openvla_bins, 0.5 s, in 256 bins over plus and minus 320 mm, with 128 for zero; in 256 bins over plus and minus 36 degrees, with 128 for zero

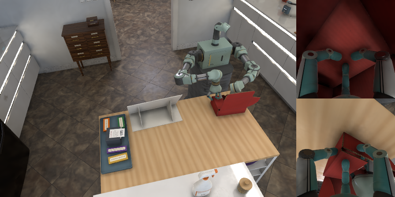R 567 4 1738, 17 80 57, 98 -20 -2, 34, tips 0 -29 138, 34 21 147, -5 3 120. L 693 82 1755, 8 70 71, 99 4 -16, 25, tips 0 22 127, 18 -9 127, -17 -10 127. Base. Camera 1370, -8 -69 -72

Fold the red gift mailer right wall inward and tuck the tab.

127 128 128 130 126 133 73 128 123 128 141 135 132 122 131 133 128 128 128 128 128 128 69 128 128 128 128 128 128 128 128 128 128 128 128
